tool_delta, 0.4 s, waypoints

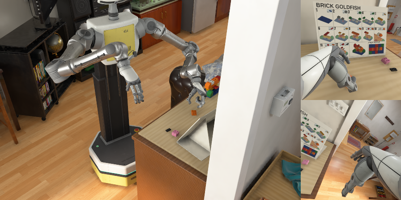R -92 830 1257, 0 100 0, 53 0 -85, 104, tips 9 -10 133, 25 112 135, 7 113 135, -11 113 131. L 256 1104 1532, -41 80 -43, -73 -1 68, 31, tips 14 -18 124, 16 -83 124, 7 -47 80, -11 -44 71. Base. Camera 1187, -1 57 82, 100 2 0

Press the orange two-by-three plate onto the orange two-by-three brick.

R500500500 L493502497477465543499t500499500i500500499m500501500r500500500 B500500500
